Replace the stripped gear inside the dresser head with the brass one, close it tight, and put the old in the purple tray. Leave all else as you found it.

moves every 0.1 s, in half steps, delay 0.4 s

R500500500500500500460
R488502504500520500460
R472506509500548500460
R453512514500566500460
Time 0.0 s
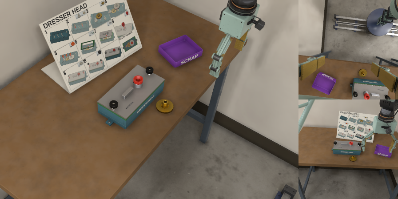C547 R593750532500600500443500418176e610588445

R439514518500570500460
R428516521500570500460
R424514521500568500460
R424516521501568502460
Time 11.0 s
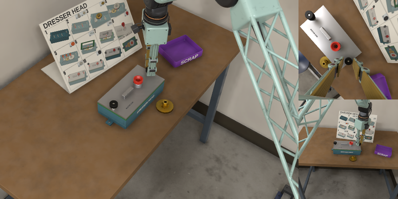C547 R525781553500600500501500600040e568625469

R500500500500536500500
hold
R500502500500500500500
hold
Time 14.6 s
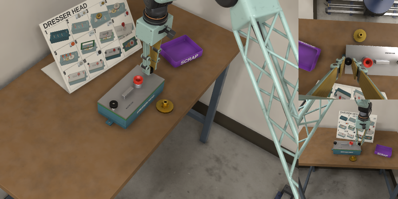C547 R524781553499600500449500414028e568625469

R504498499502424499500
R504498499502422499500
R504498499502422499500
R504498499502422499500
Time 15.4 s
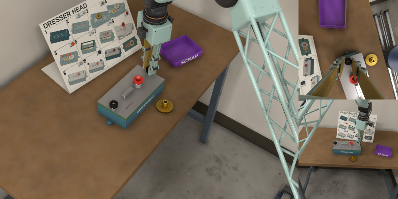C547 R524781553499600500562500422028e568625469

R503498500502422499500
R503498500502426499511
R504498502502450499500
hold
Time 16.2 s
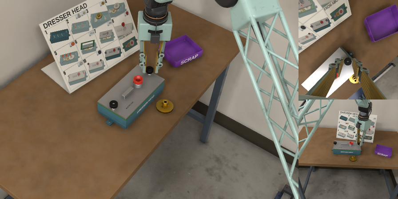C547 R525780553500600500600500508040e568625469

R500500500500576500500
R500500500500578500500
R500500500500578500500
R500500500500576500500
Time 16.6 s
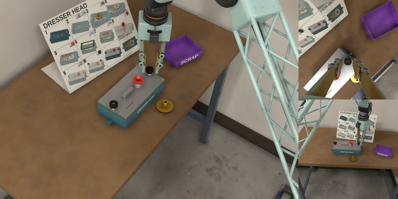C547 R525781553500600500599500486040e568625469

R498500501500576500500
R498500501500578500500
R500500500500578500500
R500500500500576500500
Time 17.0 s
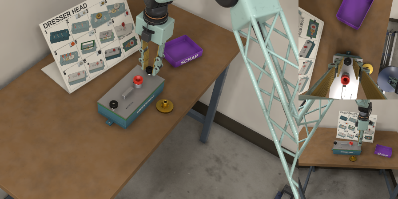C547 R525781553500600500573500432040e568625469

R500500500500576500500
R500500500500578500500
R500500500500578500500
R500500500500576500500
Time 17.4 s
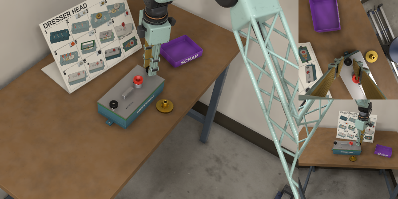C547 R525781553500600500521500402040e568625469

R500500500500576500500
R500500500500576500500
R500500500500576500500
R500500500500578500500
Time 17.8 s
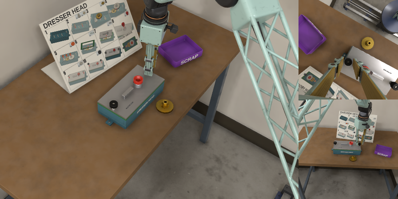C547 R525781553500600500462500407040e568625469

R500500500500578500500
R500500500500576500500
R500500500498576501500
R500500500498576501500
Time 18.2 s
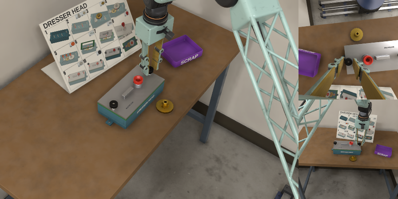C547 R525781553500600500416500446040e568625468

R500500500500576500500
R499500498500578500500
R500500500500578500500
R501500502500576500500
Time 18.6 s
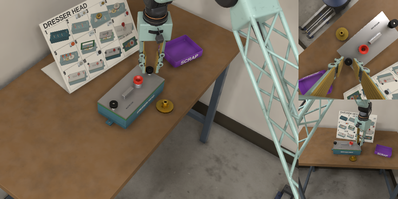C547 R525781553500600500400500503040e568625469

R500500500500576500500
R500500500500576500500
R498500501500576500500
R498500501500578500500
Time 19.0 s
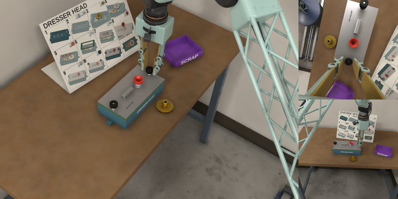C547 R525781553500600500419500559040e568625469

R499500498500578500500
R500500500500576500500
R500500500500576500500
R500500500500578500500
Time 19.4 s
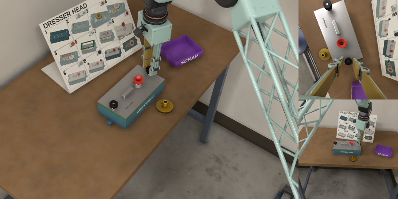C547 R524781553500600500467500594040e567625469

R500500500500578500500
R500500500500576500500
R500500500500560500500
R500500500500530500500
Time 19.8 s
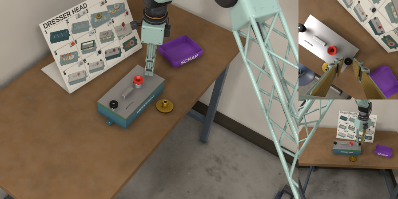C547 R524781553500600500527500596040e567625469

hold
hold
R500500500500500500478
hold
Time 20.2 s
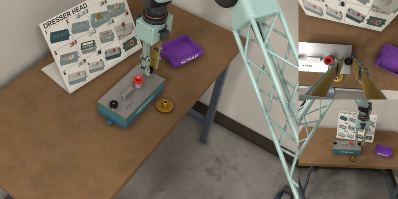C547 R524781553500600500565500576040e567626469

hold
hold
R500500500500496500500
R500500500500468500500
R500500500500438500500
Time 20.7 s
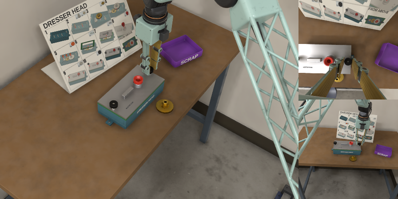C547 R524781553500600500565500576029e567626469

R500500500500424500500
R500500500500422500500
R500500500500424500500
R500500500500424500500
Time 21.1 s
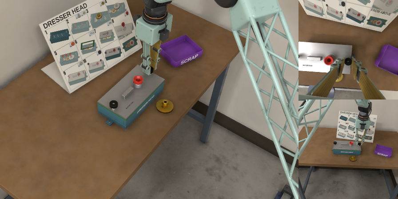C547 R524781553500600500551500586028e567626469

R501500502500424500500
R501500502500422500500
R500500500500422500500
R500500500500424500500
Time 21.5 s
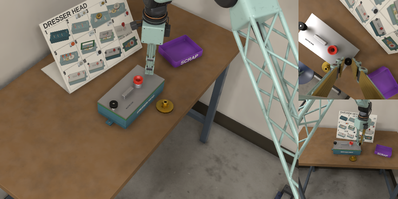C547 R524781553500600500493500600028e567626469

R500500500500424500500
R500500500500422500500
R500500500500422500500
R500500500500424500500
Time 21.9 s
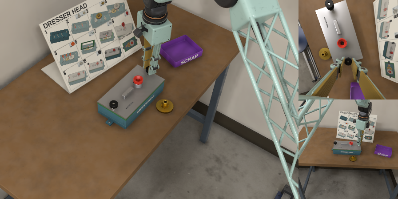C547 R524781553500600500438500578028e567625469

R500500500500424500500
R500500500500422500500
R500500500500422500500
R500500500500424500500
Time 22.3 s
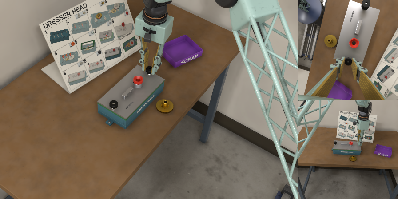C547 R524781553500600500404500529028e567625469

R500500500500424500500
R500500500500422500500
R500500500500422500500
R500500500500424500500
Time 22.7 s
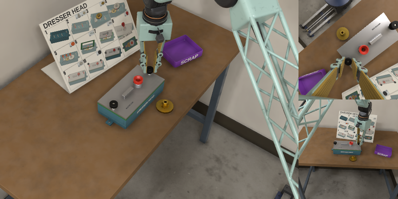C547 R524781553500600500405500469028e567625469

R500500500500424500500
R500500500500422500500
R500500500500422500500
R500500500500424500500
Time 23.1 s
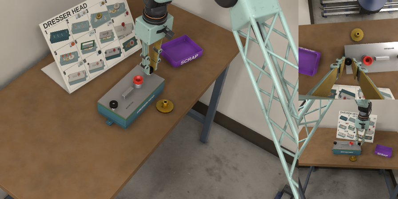C547 R524780553500600500439500421028e567625469

R500500500500424500500
R500500500500422500500
R500500500500422500500
R501500502500424500500
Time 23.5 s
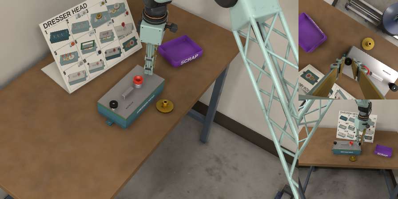C547 R524780553500600500495500400028e567625469

R501500502500424500500
R500500500500422500500
R500500500500422500500
R500500500500424500500
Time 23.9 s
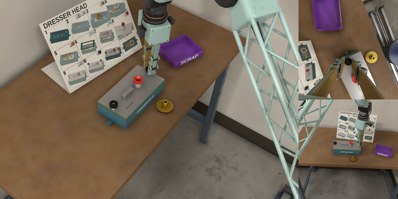C547 R524780553500600500552500415028e567625469

R500500500500424500500
R500500500500422500500
R501500502500440500511
R501500502500474500500
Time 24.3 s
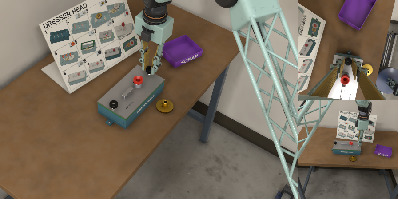C547 R524780553500600500591500460028e567625469

hold
R500500500500500500500
hold
hold
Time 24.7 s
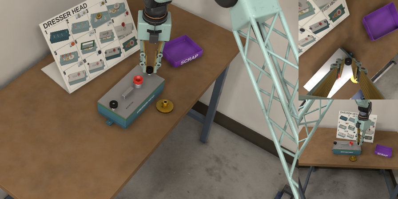C547 R524780553500600500600500508028e567625469

R500500500500520500500
R500500500500550500500
R500500500500572500500
R500500500500578500500
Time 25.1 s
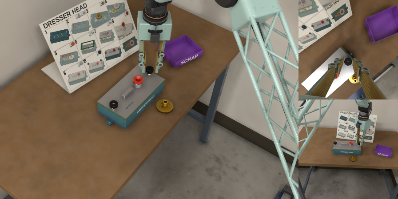C547 R524780553500600500600500509040e567625469

R500500500500578500500
R500500500500578500500
R500500500500576500500
R500500500500576500500
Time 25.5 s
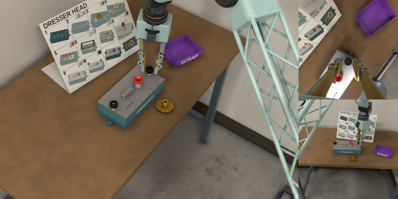C547 R524780553500600500595500468040e567625469

R500500500500578500500
R500500500500578500500
R500500500500576500500
R500500500500576500500
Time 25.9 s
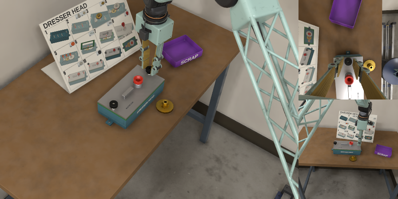C547 R524780553500600500560500420040e568625469

R500500500500576500500
R500500500500576500500
R500500500500578500500
R500500500500578500500
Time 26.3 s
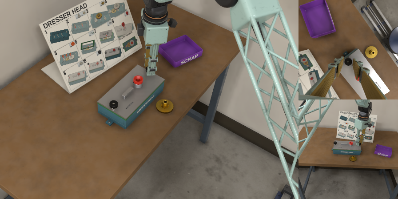C547 R524780553500600500503500400040e568625469

R500500500500576500500
R500500500500576500500
R500500500500578500500
R500500500500576500500
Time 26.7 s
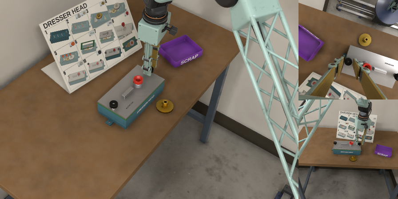C547 R524780553500600500446500416040e567625468

R500500500498576501500
R500500500498576501500
R500500500500578500500
R500500500500578500500
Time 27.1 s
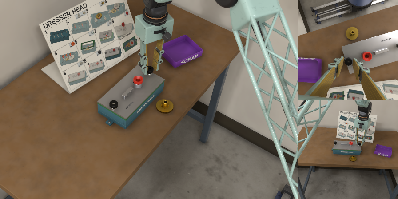C547 R524780553500600500408500462040e567625468

R500500500500576500500
R500500500500576500500
R500500500500578500500
R500500500500576500500
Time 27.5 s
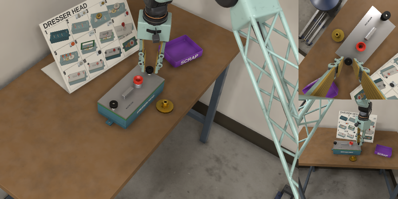C547 R524780553500600500402500521040e568625469

R500500500500576500500
R500500500500578500500
R500500500500578500500
R500500500500576500500
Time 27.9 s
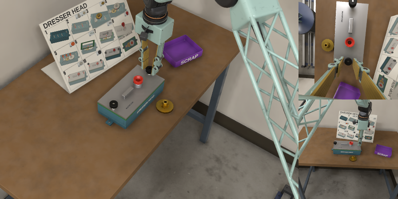C547 R524780553500600500431500573040e568625469

R500500500500576500500
R500500500500576500500
R500500500500576500500
R500500500500578500500
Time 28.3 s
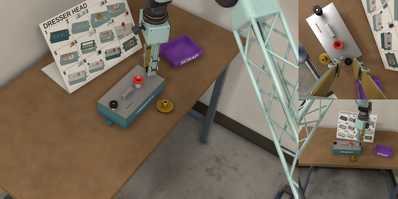C547 R524780553500600500485500599040e567625469

R500500500500570500500
R500500500500540500500
hold
hold
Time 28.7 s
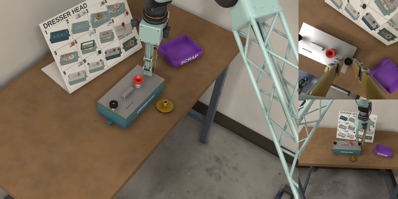C547 R524780553500600500543500590040e567625469

R500500500500500500478
hold
hold
hold
